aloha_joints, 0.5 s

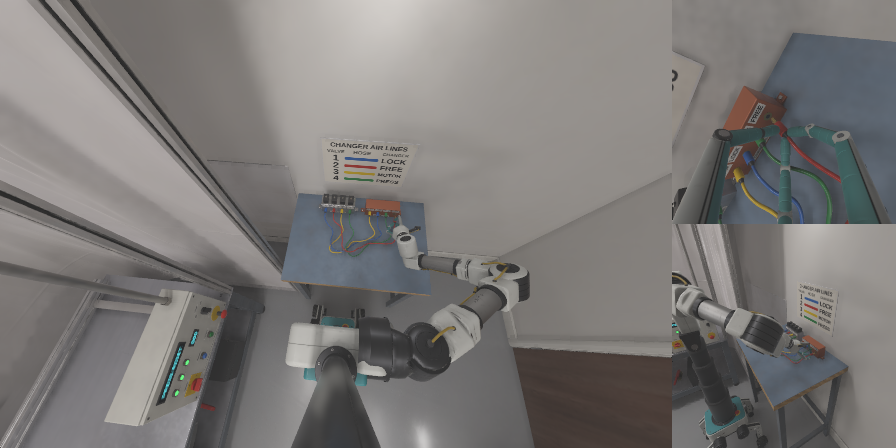R joints 73 58 -124 108 -6 -47 -69, 623 -270 48, 73 1 -68, -68 -1 -73, 11, tips 0 -14 200, 9 7 198, -8 7 198. Torso joints 505. Base. Camera 38 -4 1150, 44 5 -89, 9 -100 -1
[1.270, 1.006, -2.168, 1.886, -0.099, -0.819, -1.207, 0.07, 0.000, -0.014, 0.200, 0.009, 0.007, 0.198, -0.008, 0.007, 0.198, 0.505, 0.000, 0.000, 0.000]

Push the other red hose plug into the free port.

[1.297, 0.994, -2.174, 1.841, -0.063, -0.734, -1.257, 0.00, 0.000, -0.014, 0.200, 0.000, 0.007, 0.195, 0.002, 0.005, 0.194, 0.505, 0.000, 0.000, 0.000]
